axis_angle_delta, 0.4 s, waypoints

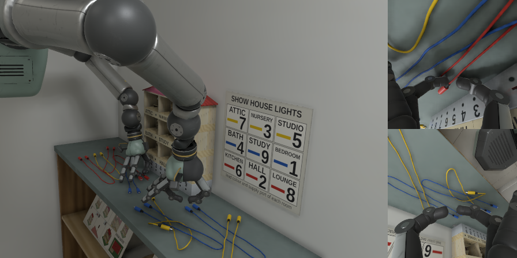R 415 -344 130, 16 20 -97, -76 65 0, 13, tips 0 -16 128, 23 103 129, 0 14 131, -23 103 129. L 502 157 4, 10 -25 -96, 85 53 -5, 11, tips 0 15 129, 23 -103 129, 0 -14 130, -23 -103 129. Base. Camera -3 -1067 542, 50 83 -25, 86 -51 4

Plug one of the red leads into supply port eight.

right position: 0.0 0.0 0.0; gripper: 1.3; thumb: 0.0 0.0 0.0; index: 0.0 0.0 0.0; middle: 0.0 0.0 0.0; ring: 0.0 0.0 0.0
left position: 0.2 -0.7 -0.5; rotation: 0.18 -0.86 0.47 0.2; gripper: 1.2; thumb: 0.0 0.0 0.0; index: 0.0 0.0 0.0; middle: 0.0 0.0 0.0; ring: 0.0 0.0 0.0
base: 0.0 0.0 0.0
